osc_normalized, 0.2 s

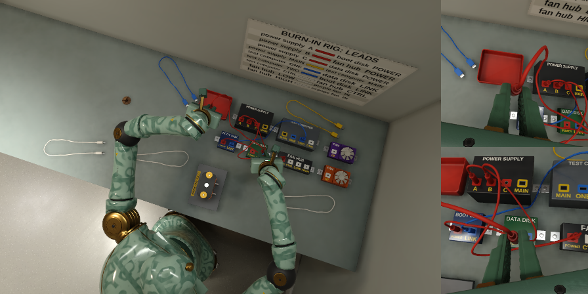R 669 88 171, 39 43 -81, 74 -68 0, 11. L 618 330 276, 51 24 -82, 42 -91 0, 11. Base. Camera 418 67 1272, 13 13 -98, 74 -67 1

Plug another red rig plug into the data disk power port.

[-0.005, 0.087, -0.257, 0.000, 0.000, 0.000, 1.00, 0.000, 0.000, 0.000, 0.000, 0.000, 0.000, 1.00, 0.000, 0.000, 0.000]
